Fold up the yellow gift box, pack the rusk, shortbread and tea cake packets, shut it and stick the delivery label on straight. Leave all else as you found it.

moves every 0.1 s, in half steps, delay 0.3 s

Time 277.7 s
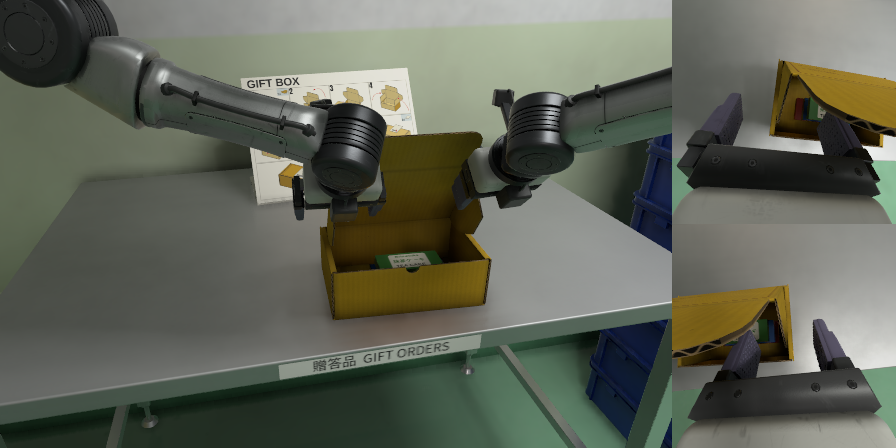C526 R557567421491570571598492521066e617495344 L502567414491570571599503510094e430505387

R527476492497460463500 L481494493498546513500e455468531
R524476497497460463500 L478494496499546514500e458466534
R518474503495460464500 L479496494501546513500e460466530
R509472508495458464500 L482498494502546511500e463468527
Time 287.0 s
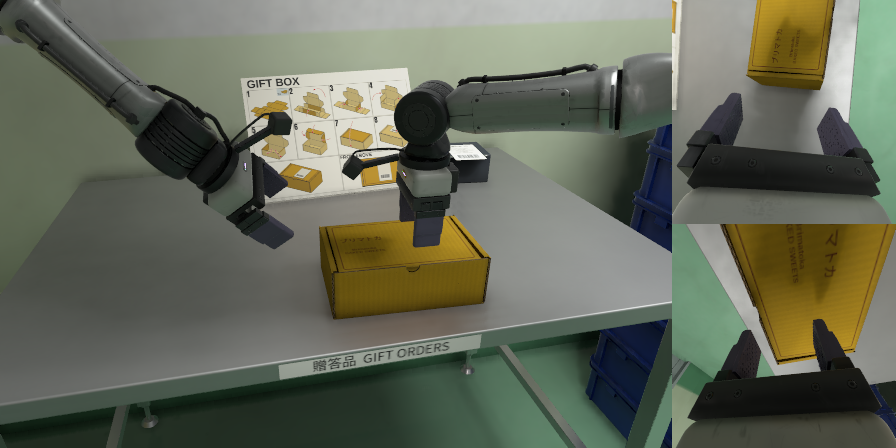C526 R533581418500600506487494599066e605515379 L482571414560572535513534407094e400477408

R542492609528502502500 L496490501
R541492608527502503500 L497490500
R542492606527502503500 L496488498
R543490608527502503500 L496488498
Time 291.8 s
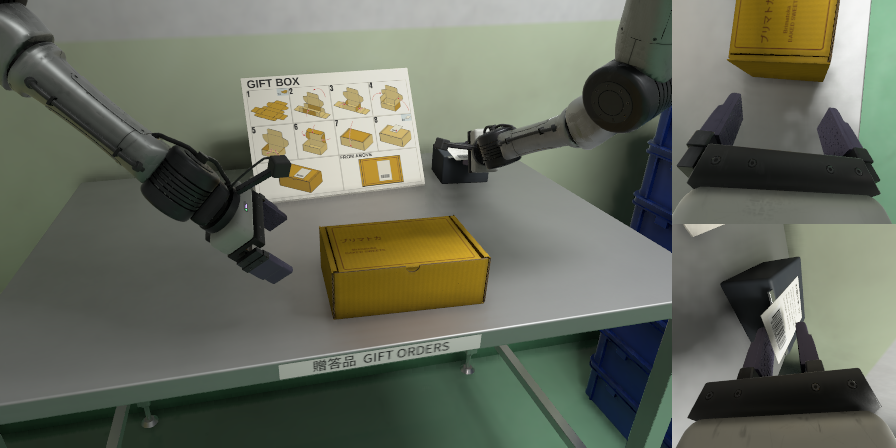C526 R583591539495537593498407537030e608532429 L481585414560572535513535407094e398493408

hold
R500500500
hold
hold
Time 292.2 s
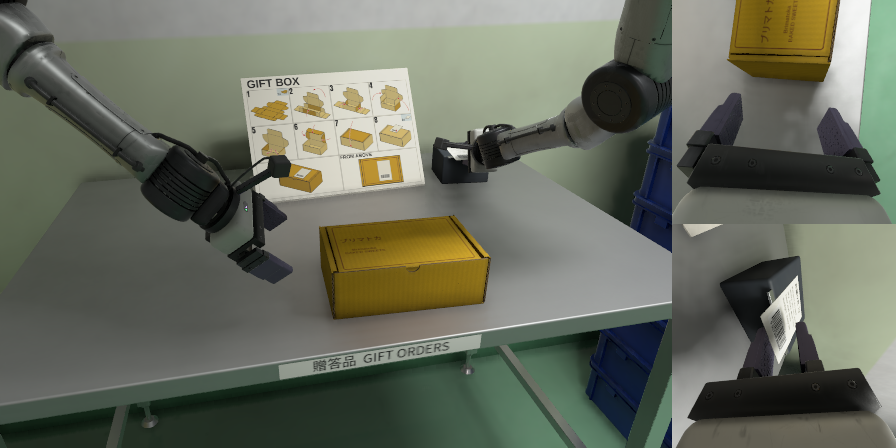C526 R583591539495537593498407537029e608532429 L481585414560572535513535407094e398493408

hold
hold
hold
R500496500
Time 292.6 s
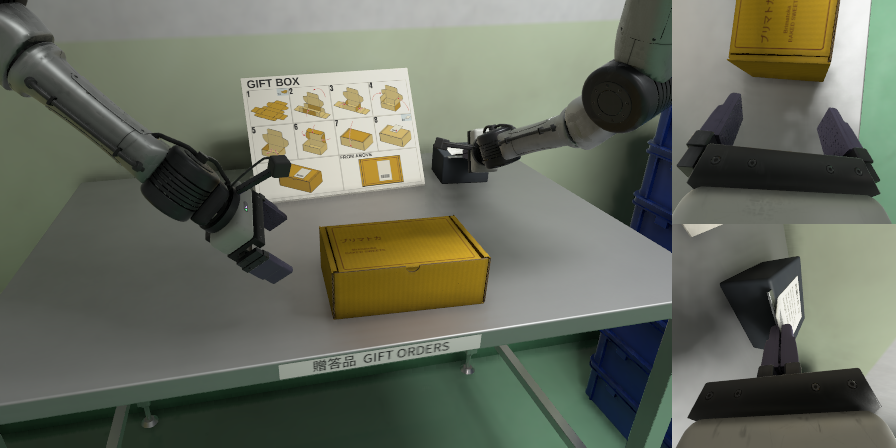C526 R583591539495537593498407537000e608532429 L481585414560572535513535407094e398493408

R500480497
R501464492
R503450482
R504438478
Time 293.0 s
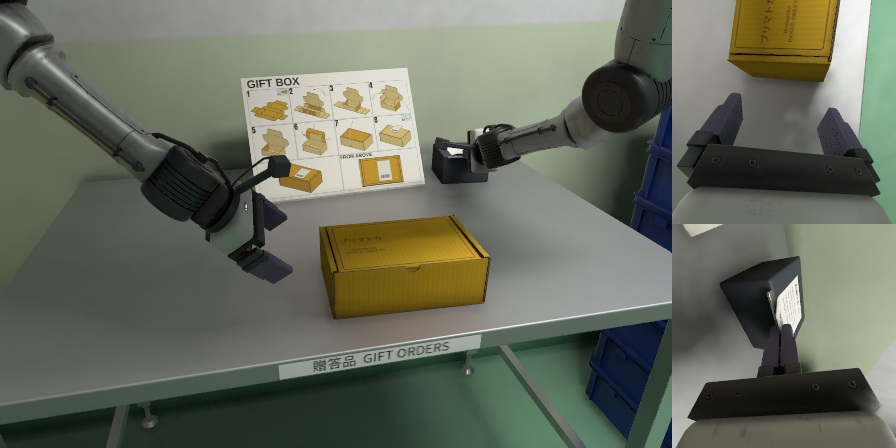C526 R583591539495537593498407537000e608532429 L481585414560572535513535407094e398493408

R502432472
R499436459
R489450433500498500500
R477464409
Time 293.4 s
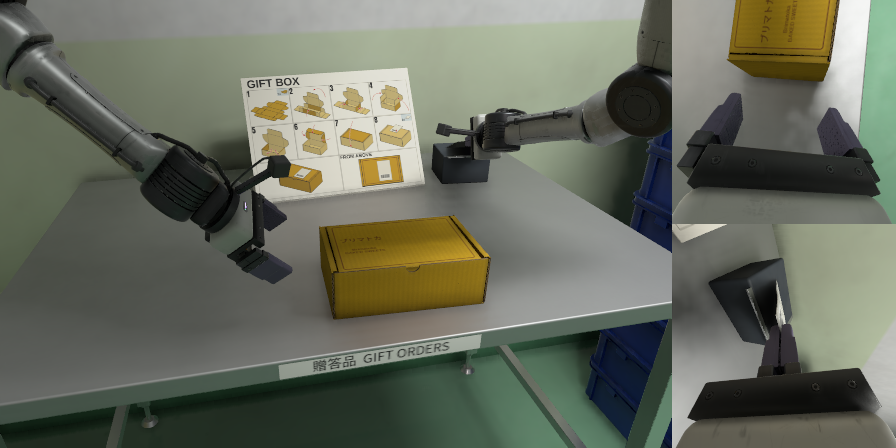C526 R584581536495538593498407538000e616531424 L481585414560572535513535407094e398493408

R465476398501498502500
R456482398501498502500e510506426
R450486400501498502500
R447490403502498499500
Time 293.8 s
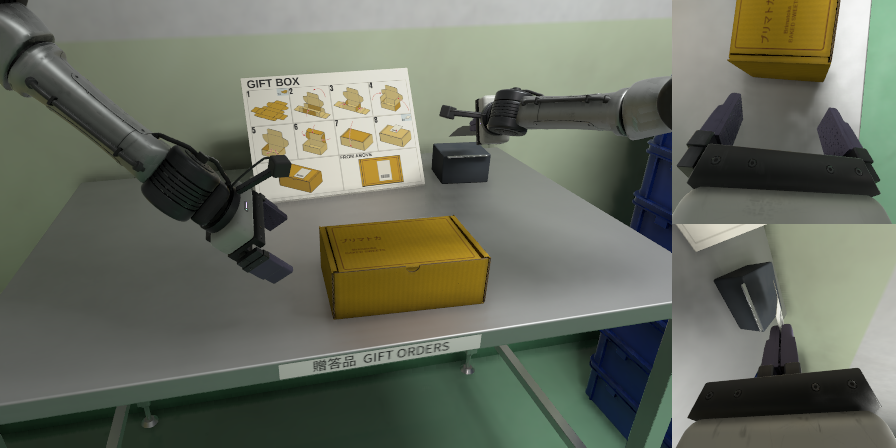C526 R582570525495538592497407538000e627530414 L481585414560572535513535407094e398493408

R444492403502498499500
R444494403500498500500
R446496401501498502500
R447496403501498502500
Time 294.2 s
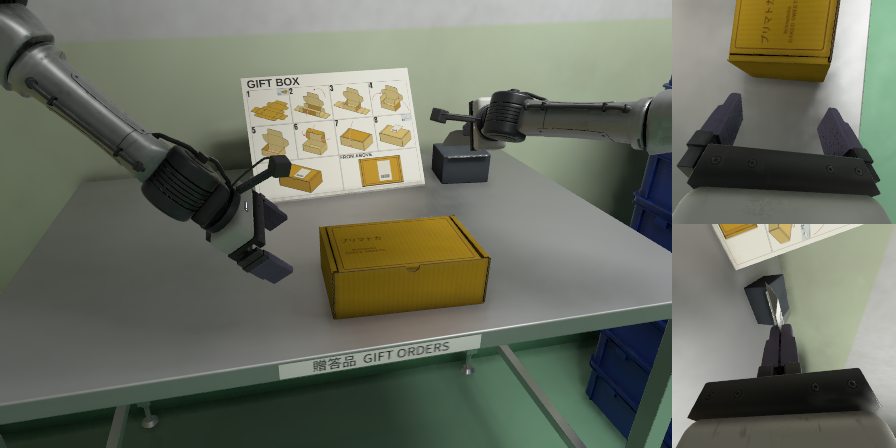C526 R572566501493538592497407538000e627531398 L481585414560572535513535407094e397493408

R448498400500496500500e478492432
R450500400e480488435
R452504399e479486433
R452506399500498500500
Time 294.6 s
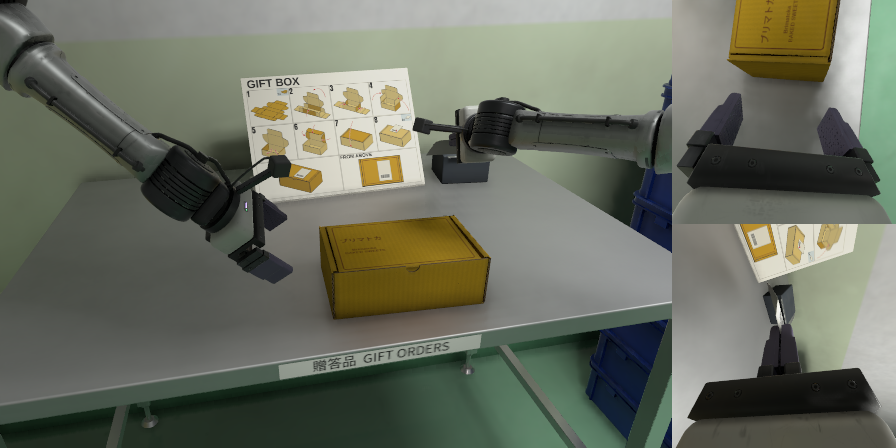C526 R561565483492537592497407537000e622532382 L481585414560572535513535407094e397493408

R452508399500496500500
R452508399
R452512399500498500500
R450514400
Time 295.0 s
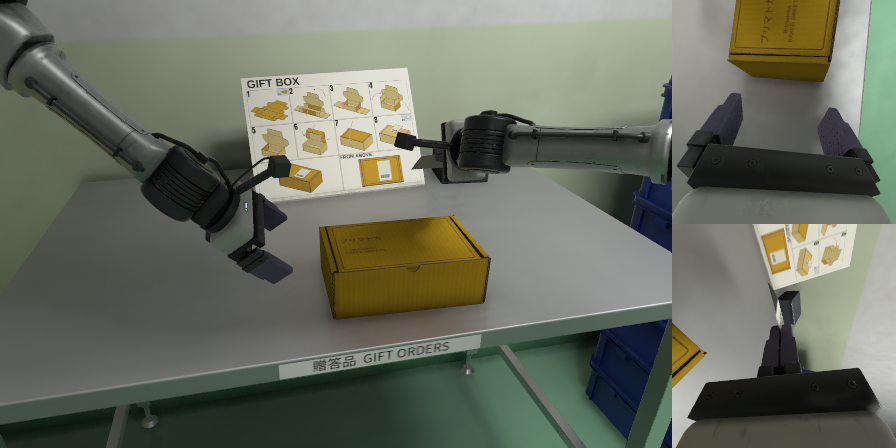C526 R551565462490538592496407537000e617529368 L481585414560572535513535407094e398493408

R453516400500496500500
R456516406
R472512440
hold
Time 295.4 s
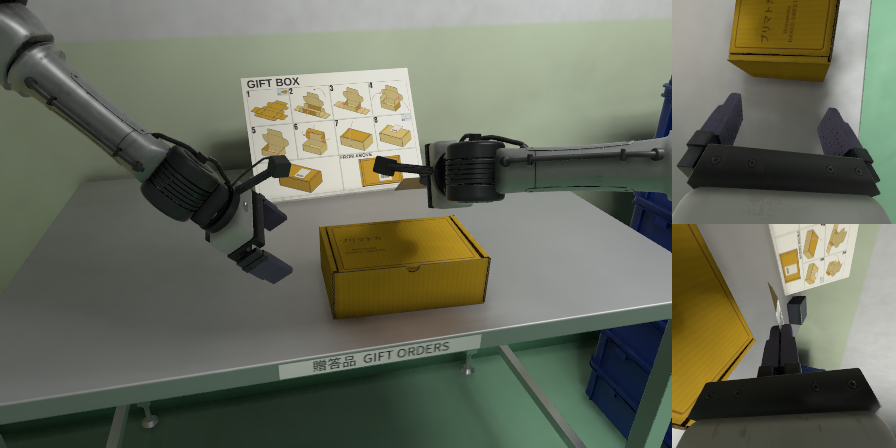C526 R541568441488538592495407537000e612525357 L481585414560572535513535407094e398493408

hold
hold
hold
R500500500
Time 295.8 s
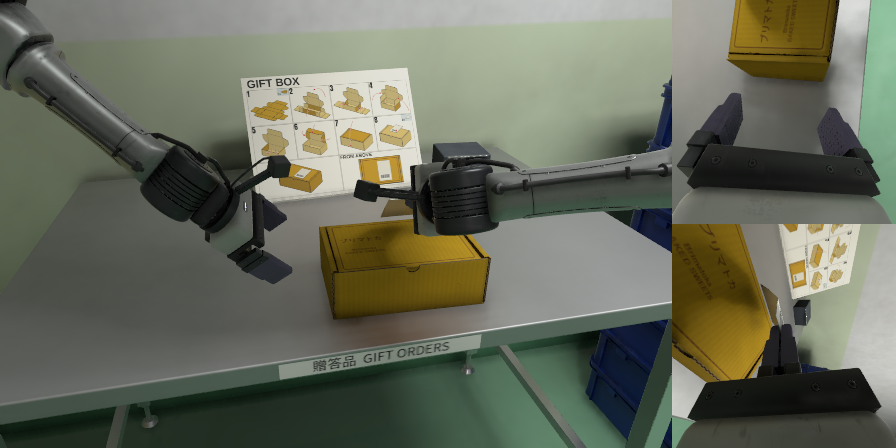C526 R533570425487538592495407537000e609523352 L481585414560572535513535407094e398493408

R502506496
R504518489
R505528485
R506530482
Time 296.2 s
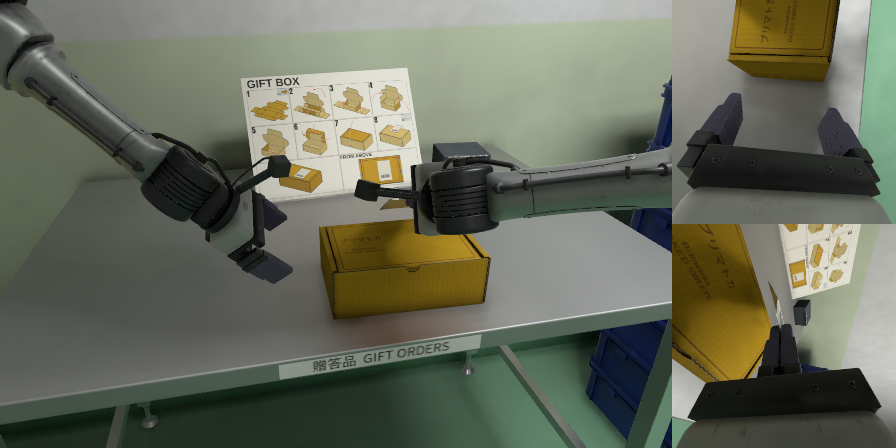C526 R533570425487538592495407537000e609523352 L481585414560572535513535407094e398493408

R503530482
R503532482
R503532485
R502532487
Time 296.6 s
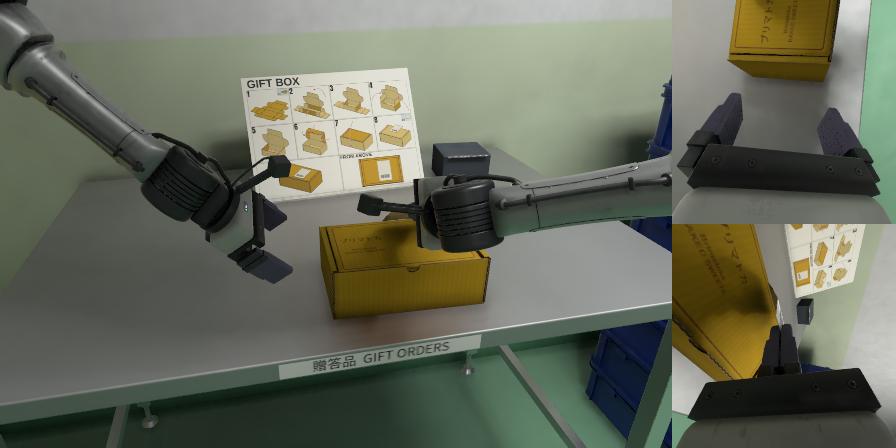C526 R534574423487538592495407537000e609524353 L481585414560572535513535407094e398493408

R501532489
R501534492
R500528494
hold
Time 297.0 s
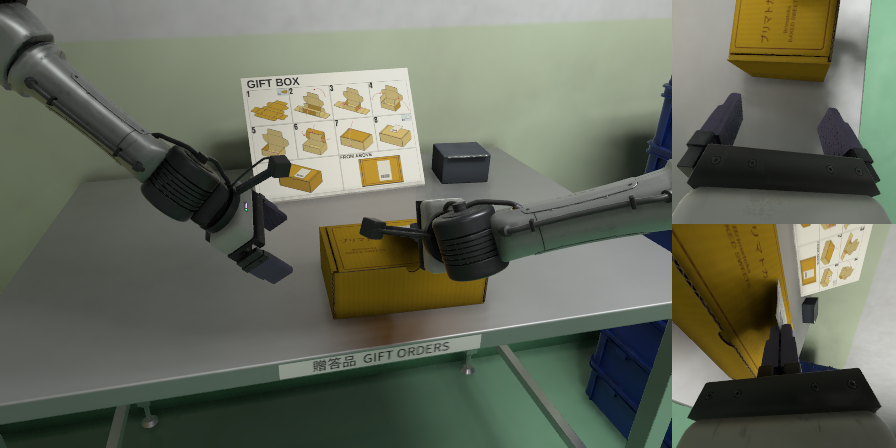C526 R535582419487538592495407537000e609525355 L481585414560572535513535407094e398493408

R500502500
hold
hold
R500496500500500500512
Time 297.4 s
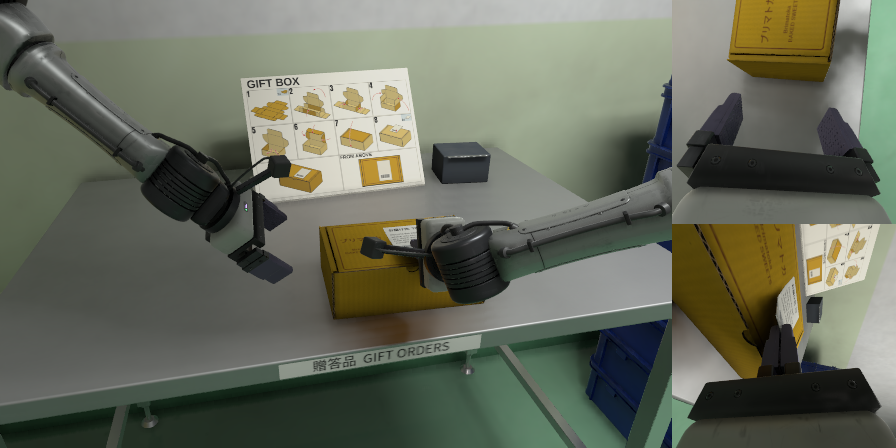C526 R535587418487538592494407537000e607526357 L481585414560572535513535407094e398493408

R500492500
R500492500
R502496496
R503492476
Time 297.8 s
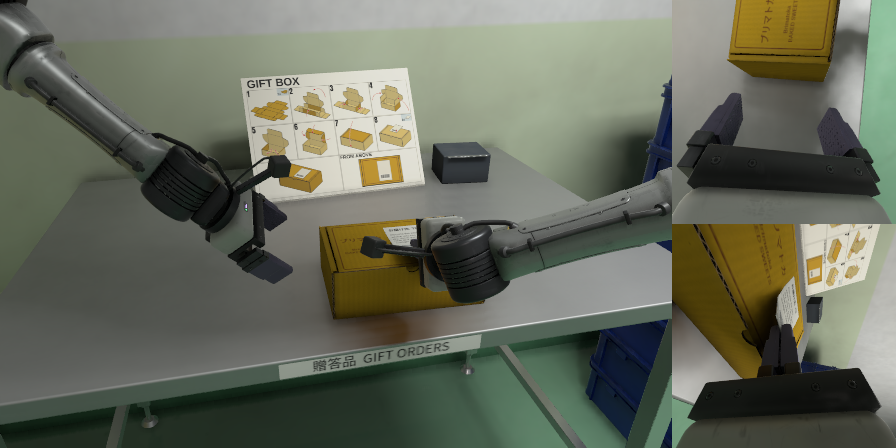C526 R535587418487538592495407537000e607526356 L481585414560572535513535407094e398493408

R506486461497502500500
R502482477485502497500
R496480514472500495500
R488482553466500495500
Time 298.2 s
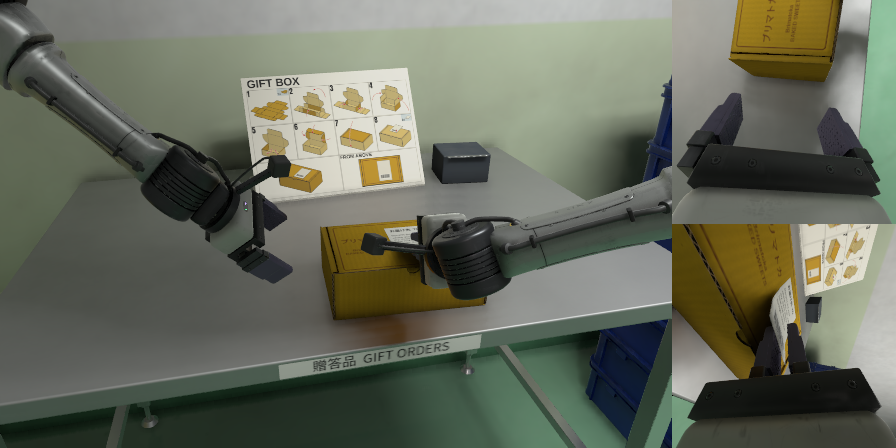C526 R535585417487538592495407537012e608525355 L481585414560572535513535407094e398493408

R485488574465500496500e470506499
R484492585465500496500e463520521
R485500590466500495500
R486516584479500497500
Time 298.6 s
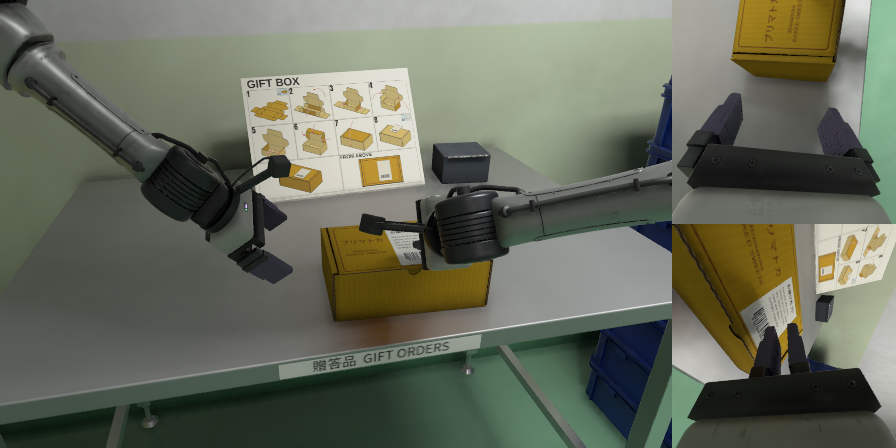C526 R534581418489553584492415552012e607522349 L481585414560572535513535407094e398493408

R486534576492498499500
R494540548
R499536517
R500524497
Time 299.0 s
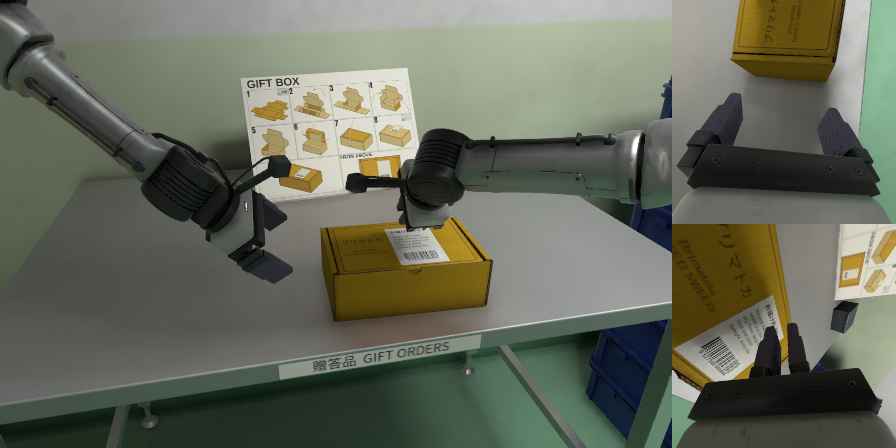C526 R531582436491570571491429569012e599527356 L481585414560572535513535407094e398493408

R500508497
R500496497
R501484492
R506484461
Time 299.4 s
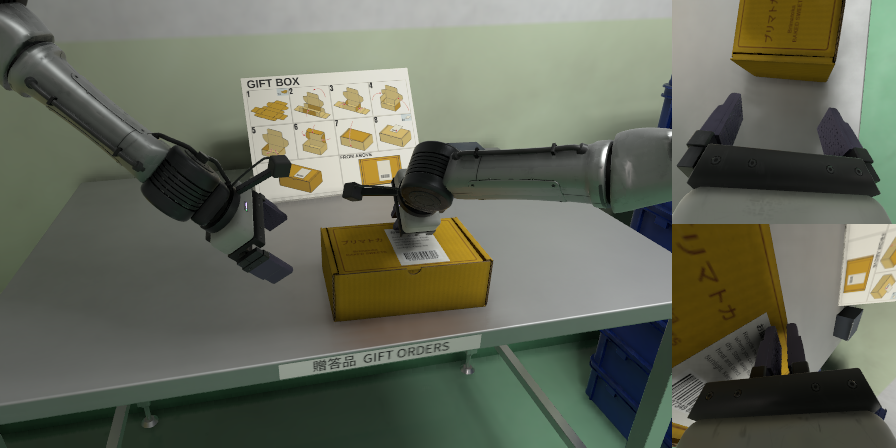C526 R530588442490570570490429570011e597530363 L481585414560572535513535407094e398493408

R510494436
R509514447
R503524479
R498520501
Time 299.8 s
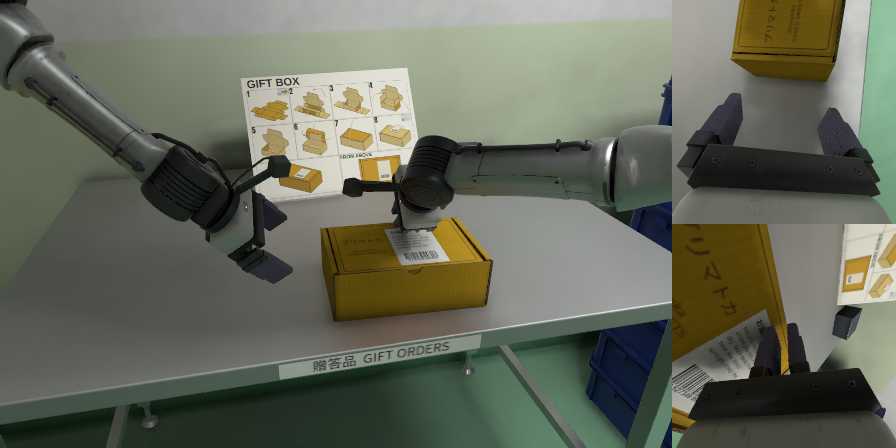C526 R531586439490571570490429570012e598529360 L481585414560572535513535407094e397493408

R498506501
R500494500
R500482494
R505482464
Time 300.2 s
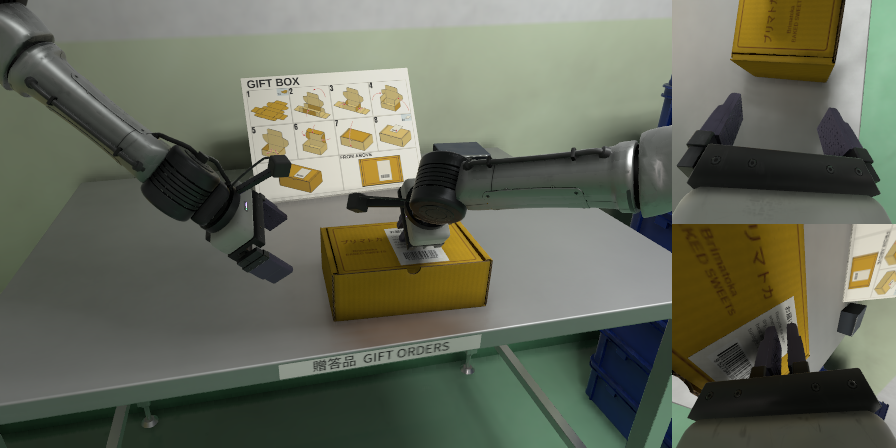C526 R532588432490570570490429570011e599527356 L481585414560572535513535407094e398493408

R510492436
R508506445
R503516479
R500520503
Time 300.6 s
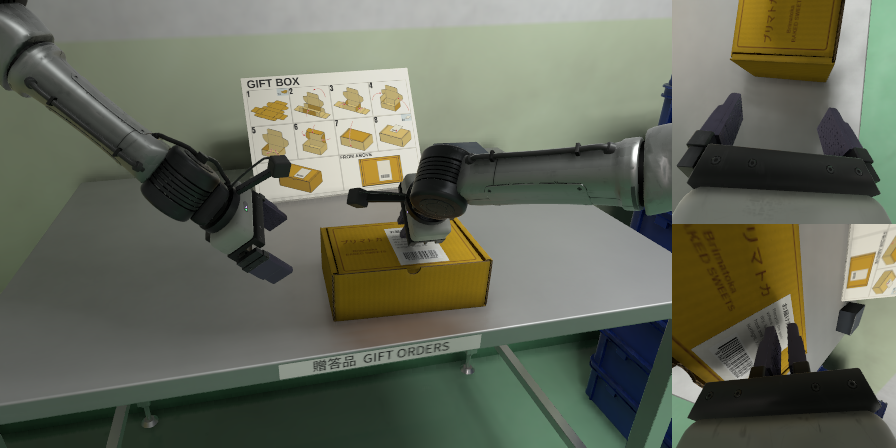C526 R532586430490571570490429570012e600525354 L481585414560572535513535407094e397493408

R500518503
hold
R500506500
R500492500
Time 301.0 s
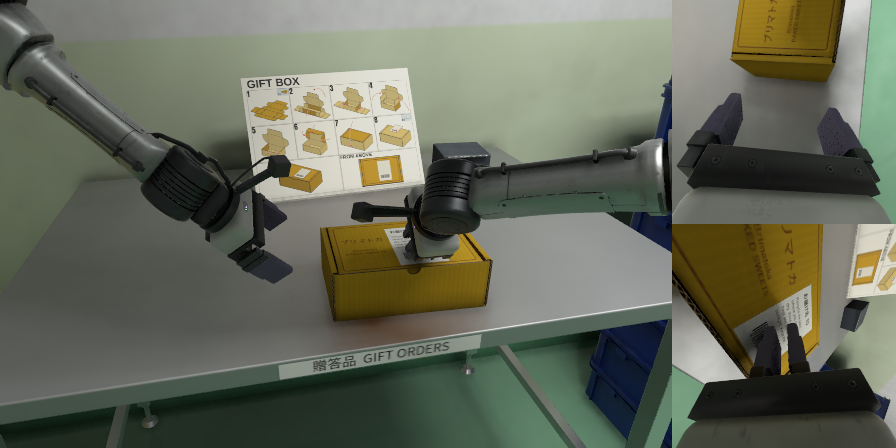C526 R533588423490571570490429570012e601523350 L481585414560572535513535407094e397493408

R500480500
R500480500
hold
hold
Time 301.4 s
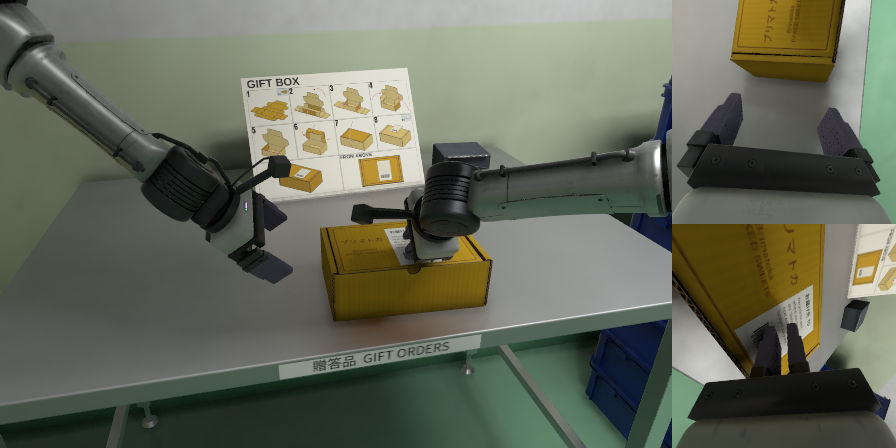C526 R533589423490570570490429570012e601523350 L481585414560572535513535407094e398493408

hold
R514468501498500501540
R530438503496500501540
R551434504488496505540e566484493
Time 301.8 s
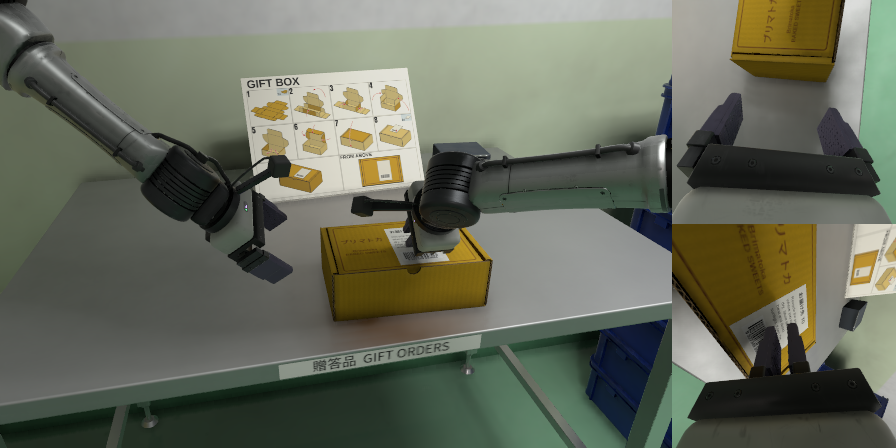C526 R533586423490571570490429570012e602523349 L481585414560572535513535407094e397493408

R565448505481492509540
R575460507479490510540
R579472506479490510540
R583480504481490509533
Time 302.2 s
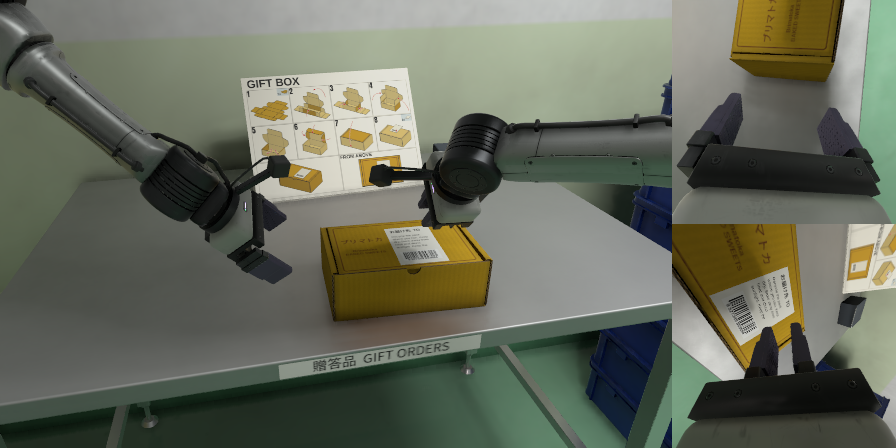C526 R539576423488573567491432573019e609520347 L481585414560572535513534407094e397493408

R585486506482492507500
R586492505485494507500
R579496503487494506500
R551498504
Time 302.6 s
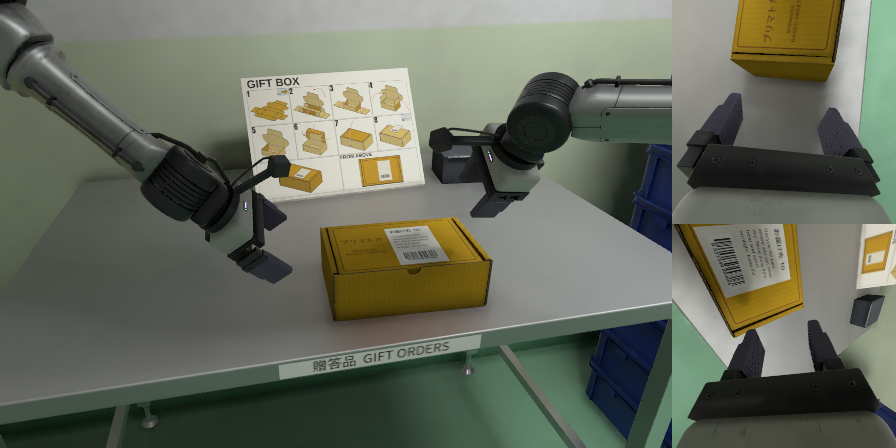C526 R557569424477582553489444582060e631516353 L481585414560572535513535407094e397493408

R518498503
hold
hold
hold
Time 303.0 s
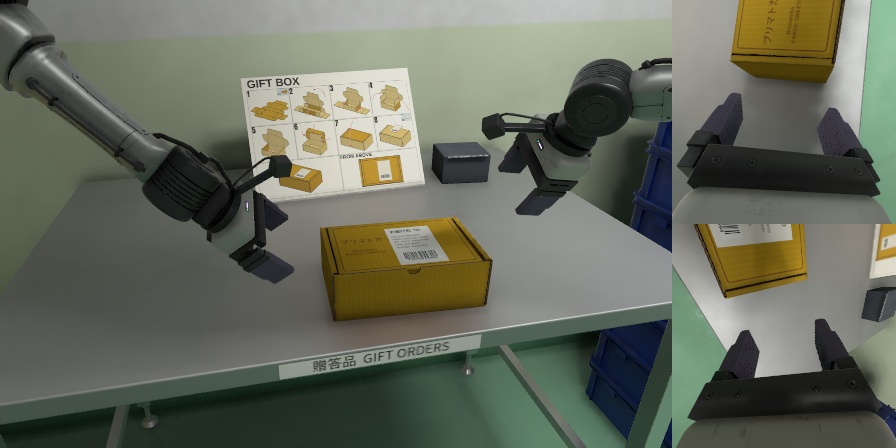C526 R571568425473585546488450586070e649508361 L481585414560572535513535407094e397493408

hold
hold
hold
hold
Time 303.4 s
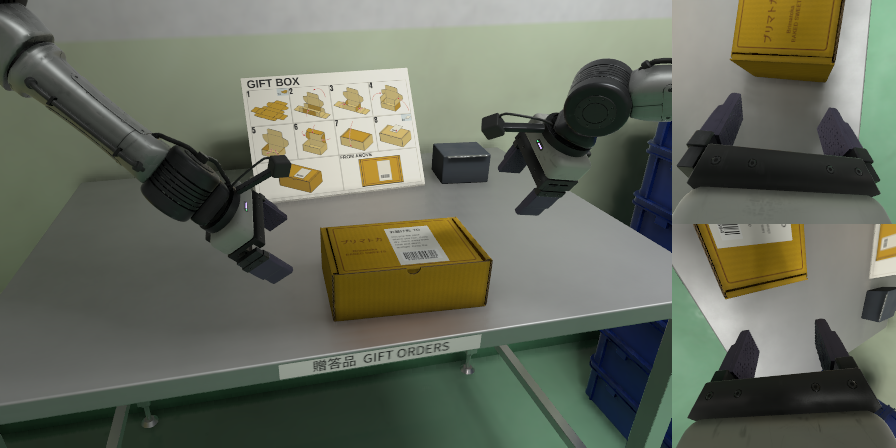C526 R571568425473585546488450586070e650508361 L481585414560572535513535407094e397493408

hold
hold
hold
hold
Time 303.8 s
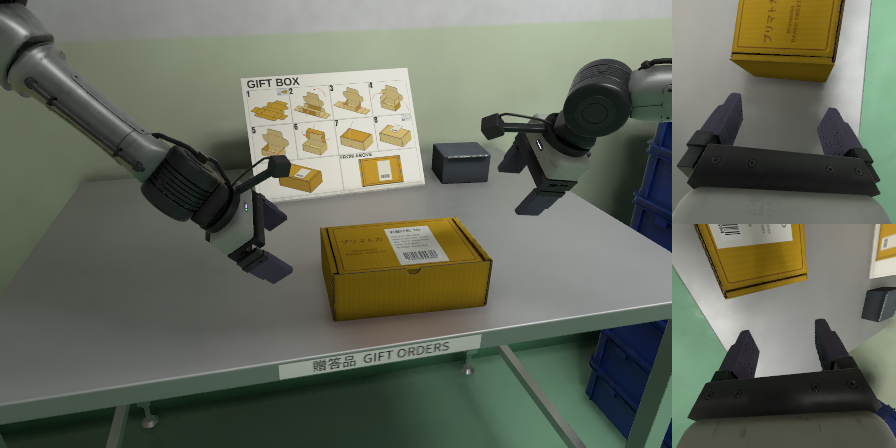C526 R571568425473585546488450586070e649508361 L481585414560572535513535407094e397493408

hold
hold
hold
hold
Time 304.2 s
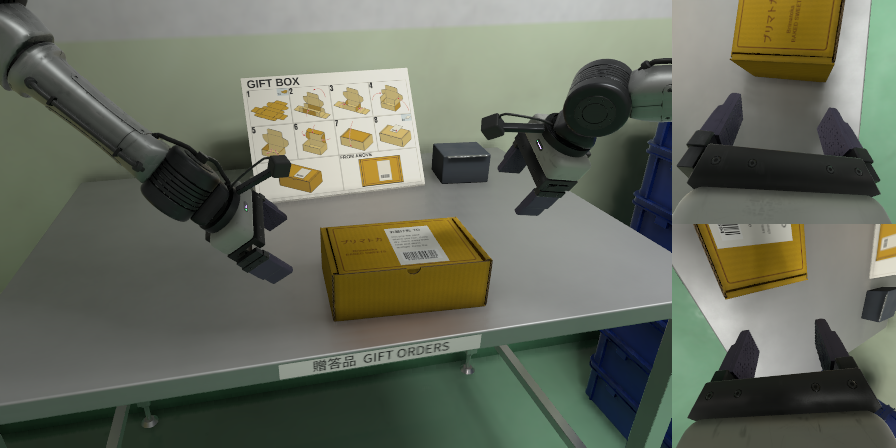C526 R571568425473585546488450586070e649508361 L481585414560572535513535407094e397493408

done
